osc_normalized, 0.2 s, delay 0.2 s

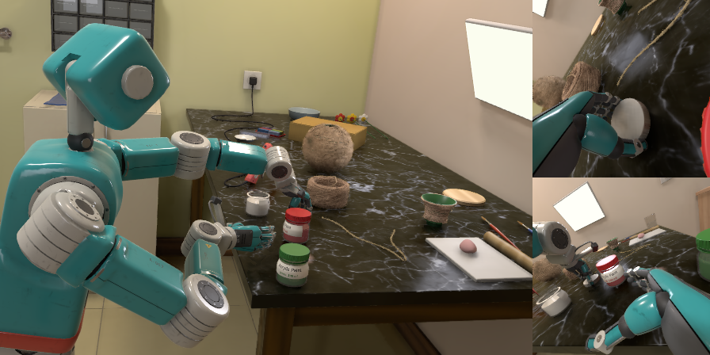R 385 187 46, 25 95 -21, 97 -26 -1, 63, tips 10 -13 78, 14 76 78, 2 76 79, -8 76 77, -18 74 64. L 529 330 10, 0 0 -100, -85 -52 0, 50, tips 10 -3 82, 14 -63 83, 3 -63 83, -9 -58 80, -18 -58 72. Camera 164 -834 476, 22 93 -29, 97 -20 9

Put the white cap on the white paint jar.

[0.000, 0.000, 0.000, 0.000, 0.000, 0.000, -1.00, 0.000, 0.000, 0.000, 0.000, 0.000, 0.000, 0.000, 0.000, 0.000, 0.000, 0.000, 0.000, 0.000, 0.000, 0.000, -0.015, 0.006, 0.068, -0.001, 0.002, 0.046, -0.06, 0.000, 0.000, 0.000, -0.002, 0.006, -0.003, 0.000, 0.000, 0.000, 0.002, 0.008, 0.000, -0.001, 0.007, 0.000]
